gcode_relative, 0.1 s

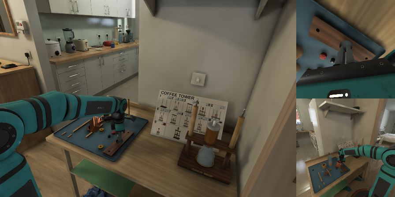R 524 -184 42, 0 0 -100, -94 -34 0, 6. Base. Camera -217 -338 676, 90 -1 -44, 1 -100 4

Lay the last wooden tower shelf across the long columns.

G91 G1 X-0.3 Y0.9 Z-6.1 A0.0 B0.0 C0.0 S8.0
